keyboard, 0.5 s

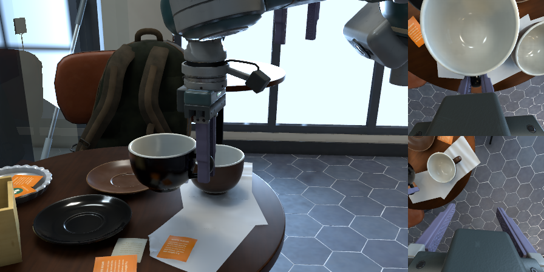R 168 99 813, 0 100 0, 75 0 67, 80. L 5 288 629, 1 100 -1, 33 0 95, 15. Camera 1089, 0 34 94, 100 0 0

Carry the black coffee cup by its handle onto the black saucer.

L> a98 f1 s16 x15
